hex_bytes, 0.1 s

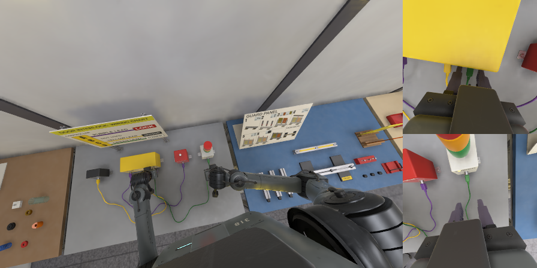R 60 790 43, -4 98 22, 98 0 18, 36. L -310 902 40, -5 97 22, 98 1 18, 36. Base. Camera 1761, 0 95 31, 100 0 0

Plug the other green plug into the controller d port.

8008008008008008009E07FB7FC7DC8047FF7F29E0800800800
